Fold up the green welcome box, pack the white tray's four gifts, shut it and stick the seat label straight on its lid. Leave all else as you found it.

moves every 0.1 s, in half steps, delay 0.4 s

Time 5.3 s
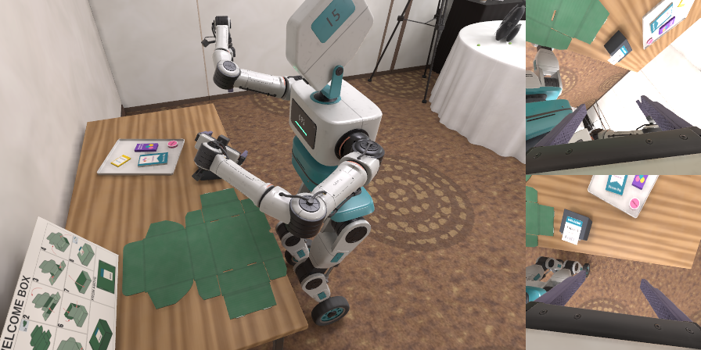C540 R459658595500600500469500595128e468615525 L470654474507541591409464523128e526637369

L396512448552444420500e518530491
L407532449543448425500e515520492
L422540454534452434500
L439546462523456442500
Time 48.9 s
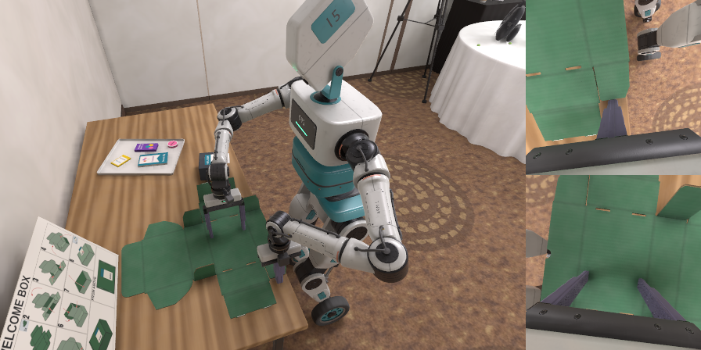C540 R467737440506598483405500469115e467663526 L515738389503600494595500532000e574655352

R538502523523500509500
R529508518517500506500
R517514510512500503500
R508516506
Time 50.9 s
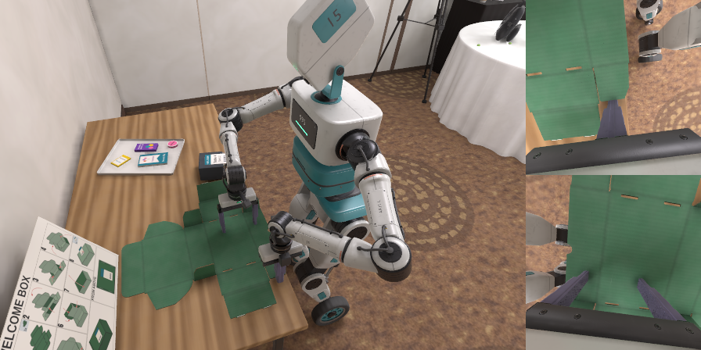C540 R478738448500600501405500467115e468662521 L515738390501600495594501534000e575655352

L492480521
L491474523
L490470526
L489468528
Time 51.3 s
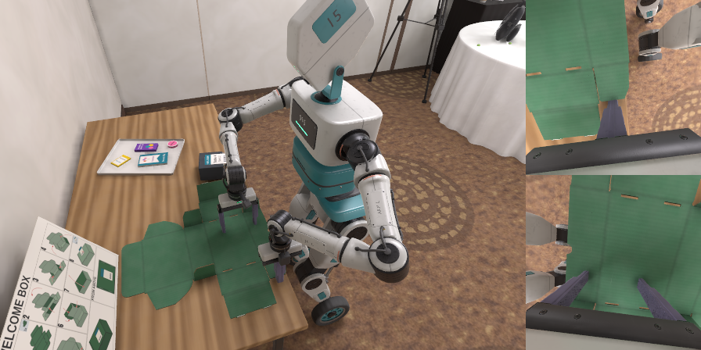C540 R478738448500600501405500467115e468662521 L515738390502600493594501534000e574656352

L487466532
L487466536
L484468543510502503500
L482472547513502504500
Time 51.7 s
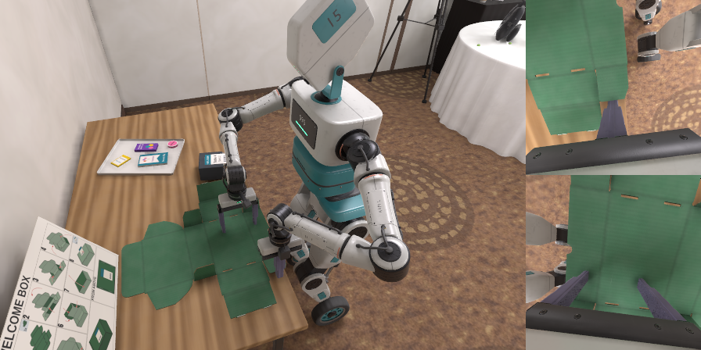C540 R478738448500600501406500467115e468662521 L515732391502600494594501534000e574654352

L481478549515500505500
L480484550517500506500
L478494554518500504500
L478506556518500504500
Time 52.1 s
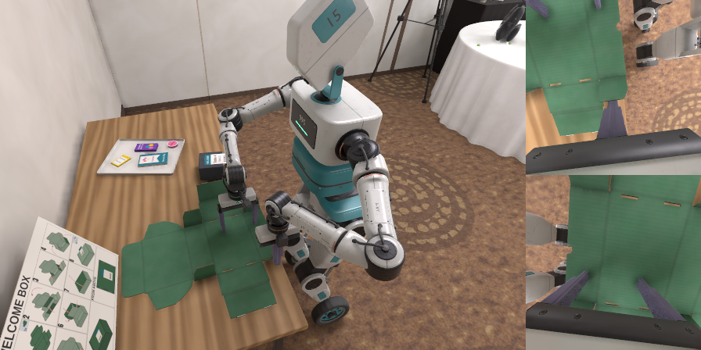C540 R478738448500600501406500467115e468662521 L512724399500600498594501533000e570654352

L478520554519500507500
L479530552519500507500
L481536544517500506500e493516505
L484542537515500505500e495514506
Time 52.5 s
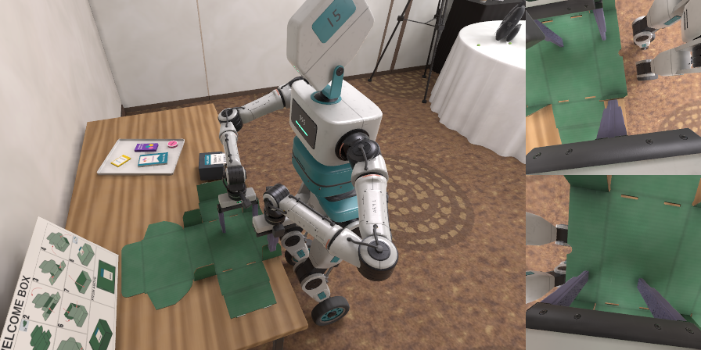C540 R478738448500600501406500467115e468662521 L508721411496599510594500533000e567655353

L489542528
L490542520504500502500
L492534512
L494522504
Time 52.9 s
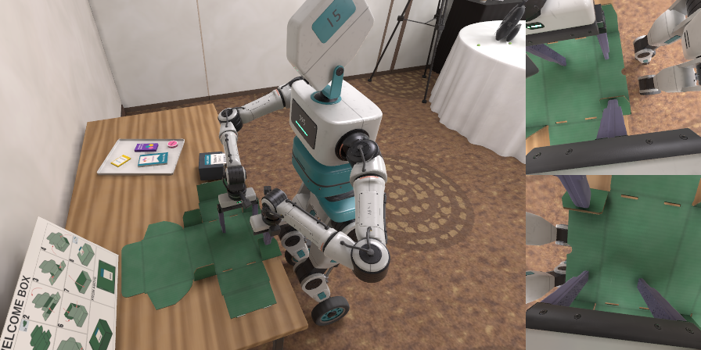C540 R478738448500600501406500467115e468662521 L504728422492597523594500533000e564659354

L484496488498500499500
L471476468496500498500
L467470440493500497500
L475476413489500495500
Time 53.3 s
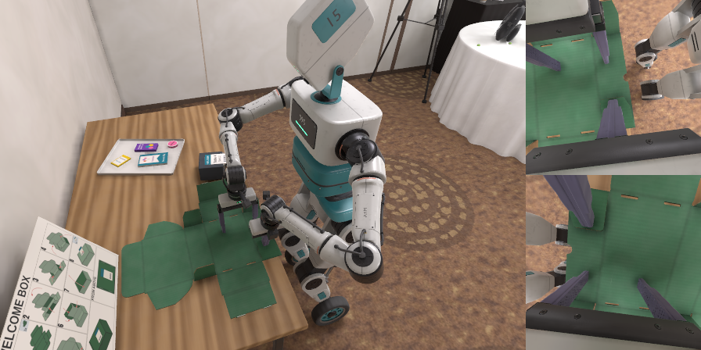C540 R478738448500600501406500467115e468662521 L503735426491596526594500533000e562663356

L484488399487500496500
L493500395487500496500
L497504394487500496500
L496502394487500496500
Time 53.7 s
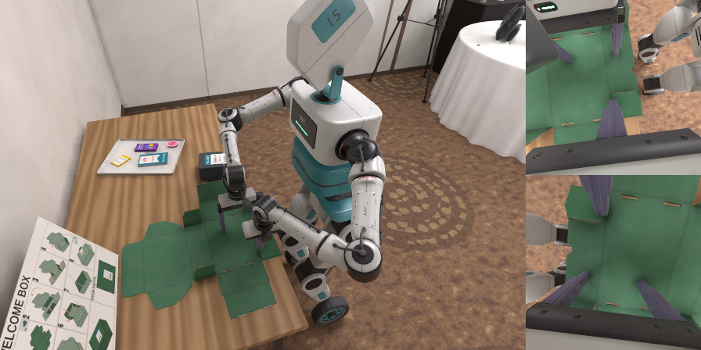C540 R478738448500600501406500467115e468662521 L497730416492597521594500533000e561661355

L496502392487500496500
L496504392487500496500
L497504394487500496500
L496508398487500496500
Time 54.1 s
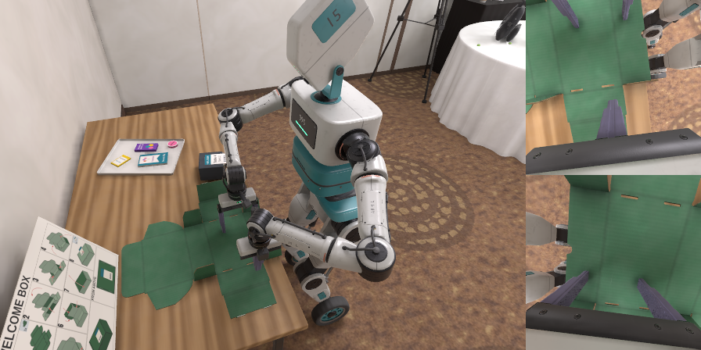C540 R478738448500600501406500467115e468662521 L496729393496599512594500533000e566656353

L496528412489500495500
L496546434491500496500e493502501
L497544465
L496528489
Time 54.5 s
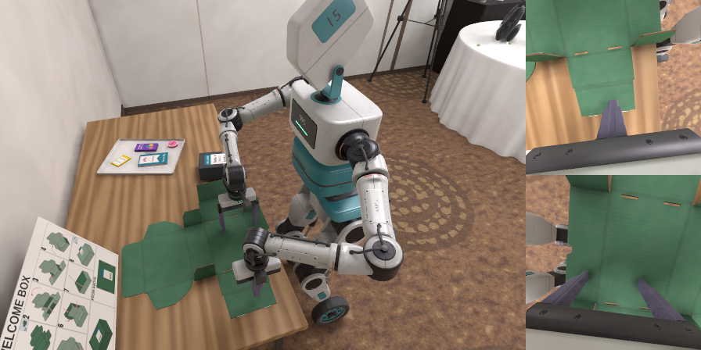C540 R478738448500600501406500467115e468662521 L496729370499600502595501533000e569654352

L498520499
L497516501
hold
L497510501
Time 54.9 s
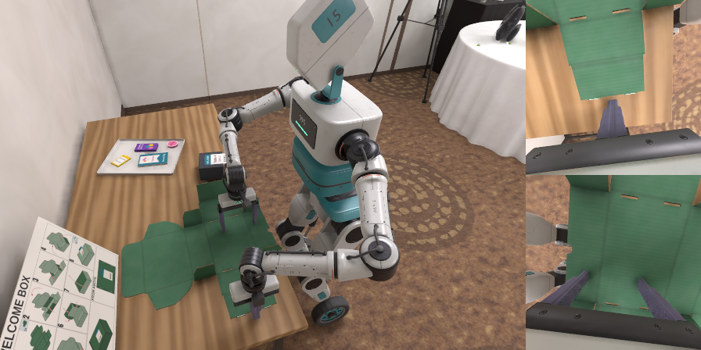C540 R478738448500600501406500467115e468662521 L496737358501600497595500532000e568655353

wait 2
L497510507
L493510514
L490510522
L490510526502500501500
L492508521
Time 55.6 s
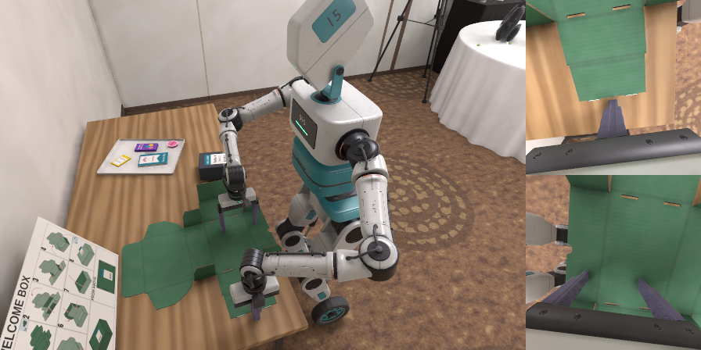C540 R478738448500600501406500467115e468662521 L496738358501600497595500533000e568655353

L493506514
L493498514
L493490514
L492480516
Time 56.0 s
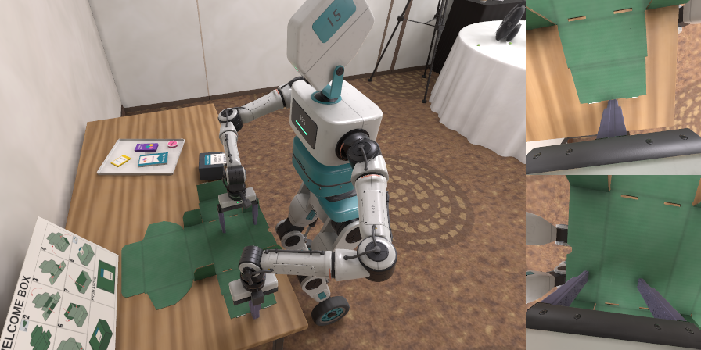C540 R478738448500600501406500467115e468662521 L495738360501600495594501533000e567656353

L493476519
L492470521
L490466520
L493464514
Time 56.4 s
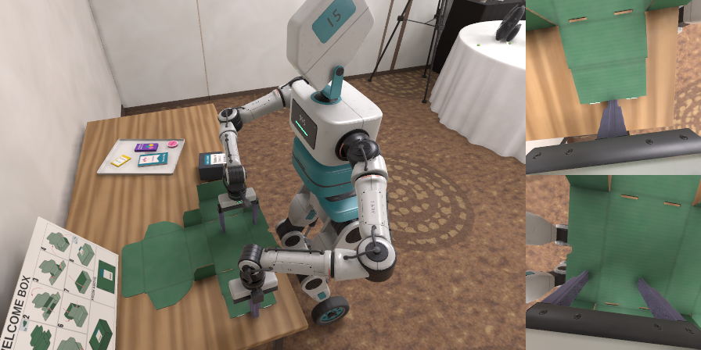C540 R478738448500600501406500467115e468662521 L495737360501600495594501533000e567656353

L491464518
L488466525
L485468535
L482472542
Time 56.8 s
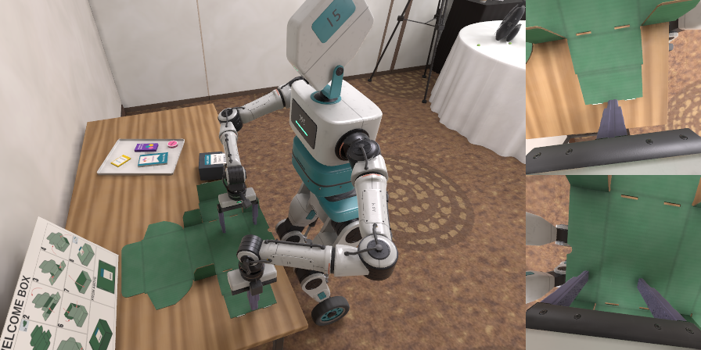C540 R478738448500600501406500467115e468662521 L494730364500600496594501533000e567654353

L481484544
L486514533504500500500
L491542518510500503500
L496548505518500504500
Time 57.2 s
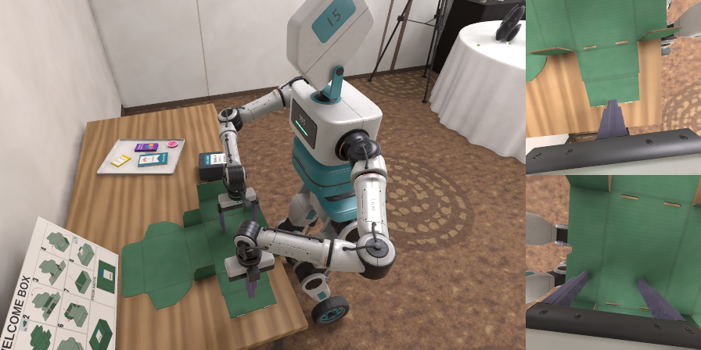C540 R478738448500600501406500467115e468662521 L492722370500600496594501533000e564653353

L498540499525500508500
L499534497529500509500
L499532497528500511500
L497528496524500509500
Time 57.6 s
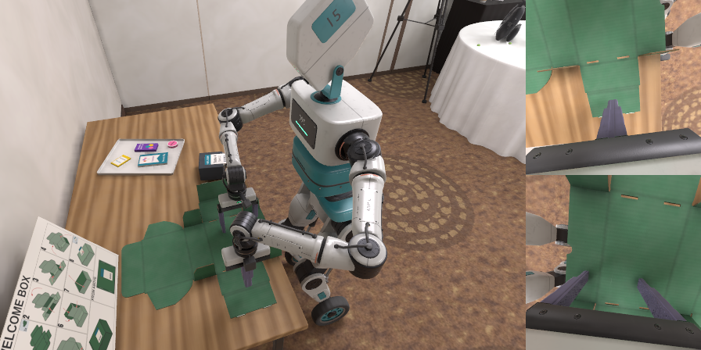C540 R478738448500600501406500467115e468662521 L489724377499600500594501533000e561655354

L497526496521500508500
L496526498519500507500
L498522499517500506500
L498502504
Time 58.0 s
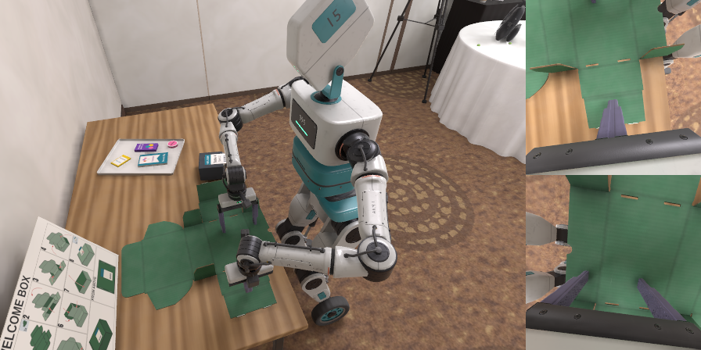C540 R478738448500600501406500467115e468662521 L489731377493598520594500533000e567656353

L496480509
L493464514496500498500
L491458518493500497500e488480497
L487456527489500495500e479484499
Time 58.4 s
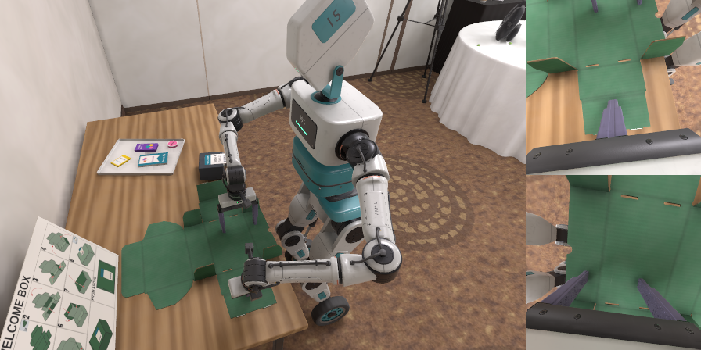C540 R478738448500600501406500467115e468662521 L489736377488593534594500533000e570658353

L484456539484500492500
L480460550479500492500
L477468558479500492500
L477482558481500493500
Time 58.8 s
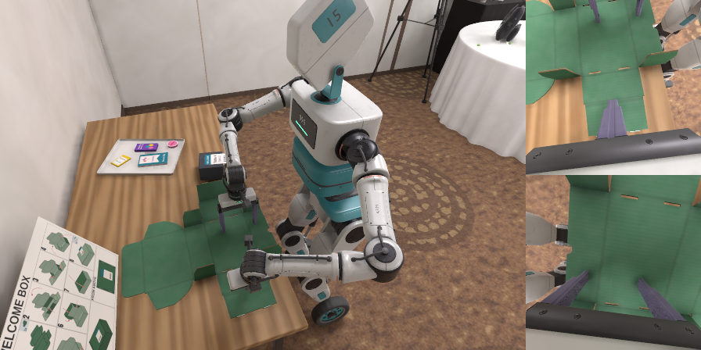C540 R478738448500600501406500467115e468662521 L488729380488594532594501533000e570655353

L480488546484500492500
L494472513495500497500
L504450482504500500500
L508442475
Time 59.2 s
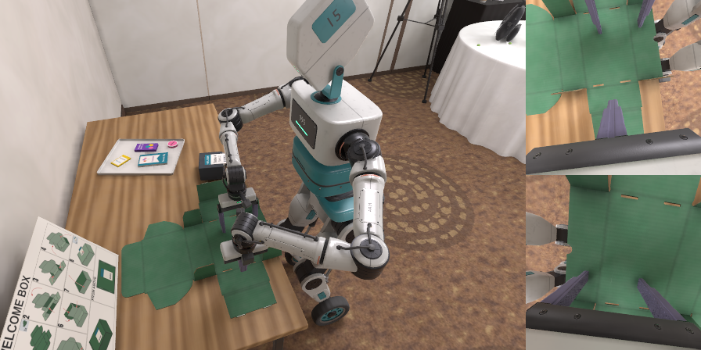C540 R478738448500600501406500467115e468662521 L484720391493598518594501533000e560655354

R500528500 L502446481
R501516498 L500450487
R499502497 L505456494500500500517
R489488490493500497500 L520482527496500503500
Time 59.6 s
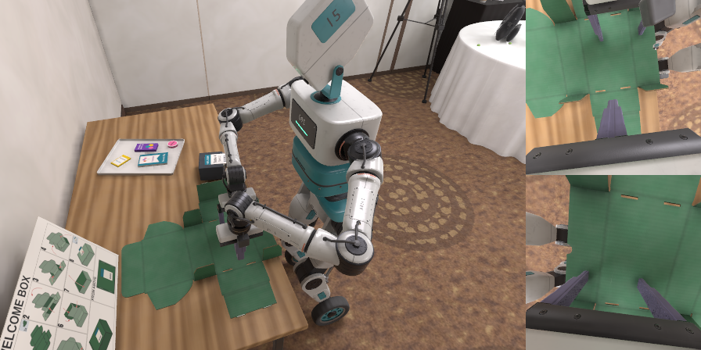C540 R478738448500600501406500467115e468662521 L483712395495599512594501533000e554653355

R476476482485500495500 L538512565492500503534e503498499
R462478477477500491500 L543526581488500501500
R457490475476500491500e492502534 L543528581490500502540
R463504480479500492500 L543534581490500502521
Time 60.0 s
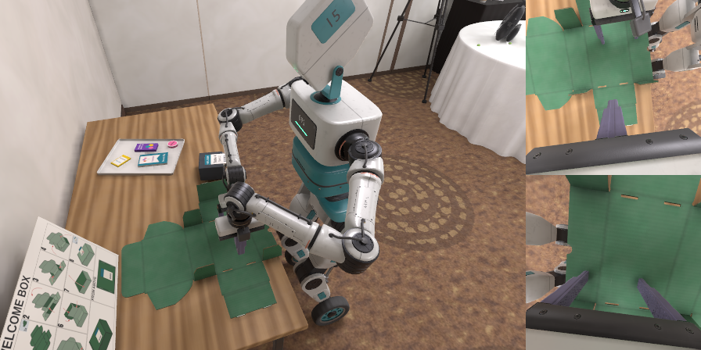C540 R478738447500600501405500467115e468662521 L484701392495599513594501533000e555650355

R476508484487500496500 L542538578491500505516
R488508492494500499500 L539548572492500507500
L533560565491500509510
L530570559491500509500
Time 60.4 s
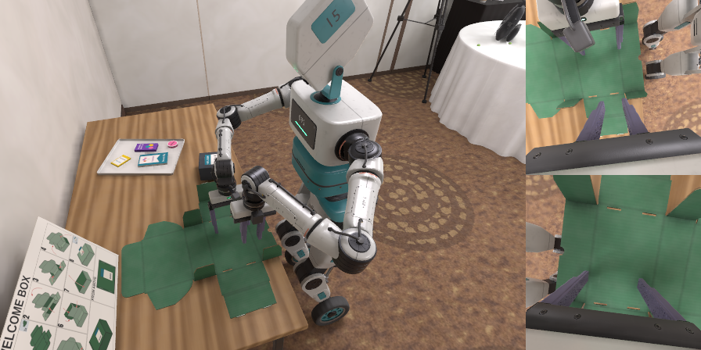C540 R471734443506599486406501467115e467661527 L493704408493600505594505533048e553651355

L526576548493500510500
L517570528496500509500
L508558511499500506500
L504534502
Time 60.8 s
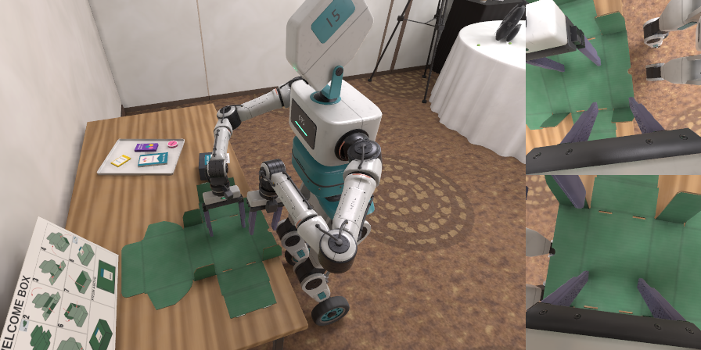C540 R467735441507598480406500467115e467663529 L501715425487599497594513533074e544657360

hold
hold
hold
hold
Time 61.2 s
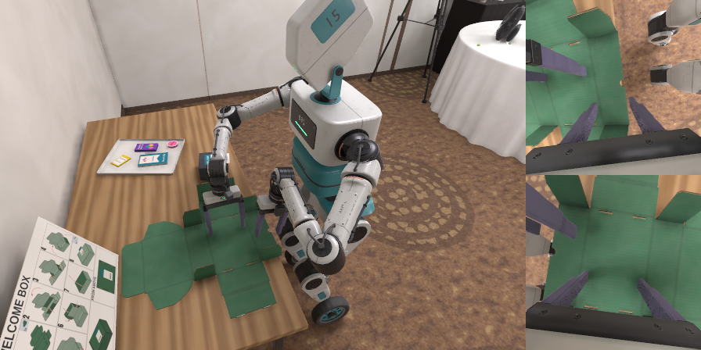C540 R467735441507598480406500467115e467663529 L505730431481598493592521532074e542667365

hold
L500498500
hold
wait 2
L485492484502500492474
